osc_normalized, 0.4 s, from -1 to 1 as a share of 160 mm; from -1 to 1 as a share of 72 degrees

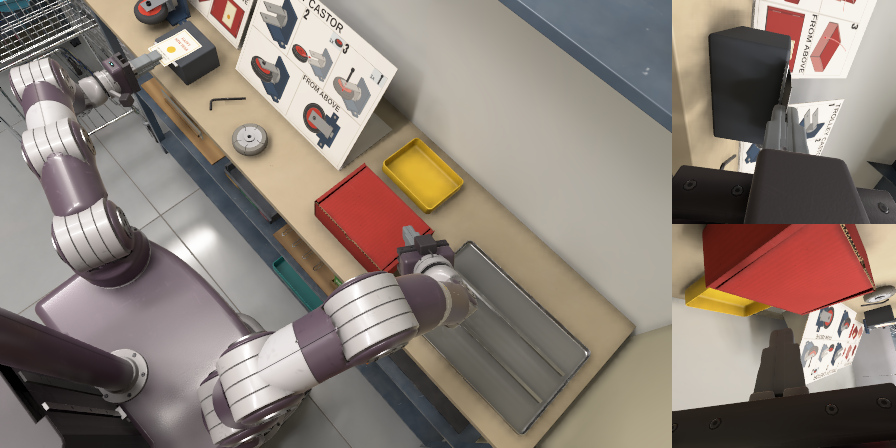R 502 -168 171, 44 66 -60, -83 55 0, 0. L 438 618 80, 100 -6 -3, 3 0 100, 0. Base. Camera 104 -296 1073, 31 25 -92, 71 -71 5

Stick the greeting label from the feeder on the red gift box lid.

[0.000, 0.000, 0.000, 0.000, 0.000, 0.000, 1.00, -0.133, -0.021, 0.234, 0.000, 0.000, 0.000, 1.00, 0.000, 0.000, 0.000]
